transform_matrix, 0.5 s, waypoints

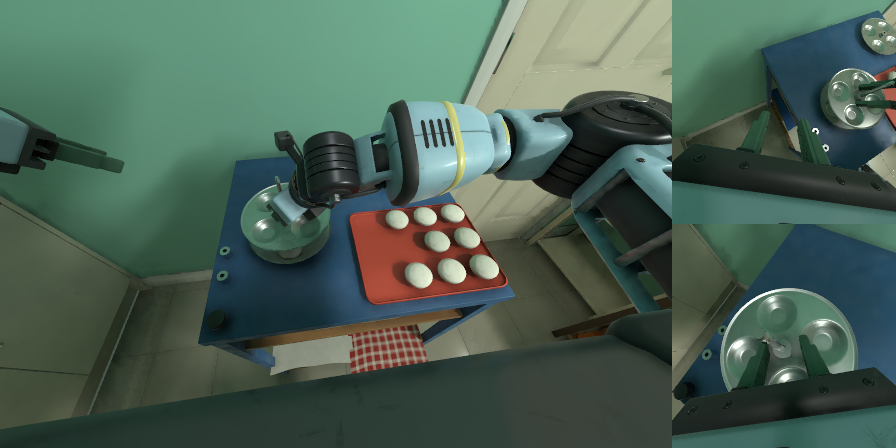R 529 53 896, 43 42 -80, 70 -71 1, 42. L 548 318 1029, 48 -36 -80, -60 -80 0, 40. Base. Camera 206 -10 1249, 60 -8 -79, -13 -99 0
right matrix: 0.563 0.704 0.434 0.529 0.565 -0.710 0.420 0.053 0.603 0.009 -0.797 0.896; gripper: 0.042
left matrix: 0.640 -0.601 0.479 0.548 -0.483 -0.799 -0.358 0.318 0.598 -0.003 -0.802 1.029; gripper: 0.040
base: 0.000 0.000 0.000

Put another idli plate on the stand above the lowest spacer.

right matrix: 0.562 0.704 0.434 0.518 0.566 -0.710 0.419 0.042 0.603 0.010 -0.798 0.916
